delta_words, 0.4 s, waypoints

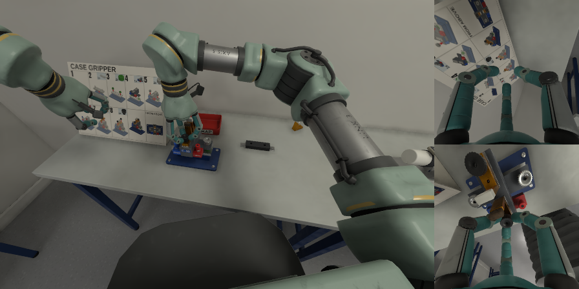R -100 337 356, 0 100 0, 44 0 -90, 20, tips 0 -18 146, 16 9 145, -15 8 146. L -368 277 390, -16 83 53, 1 54 -84, 32, tips 0 24 147, 21 -12 147, -21 -12 147. Base. Camera 495, 0 72 69, 100 0 0

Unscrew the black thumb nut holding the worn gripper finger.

R up 1 ccw 42 close 16t500506498i493496497m508496496 L right 0 open 1t500500500i500500500m500500500 B500500500
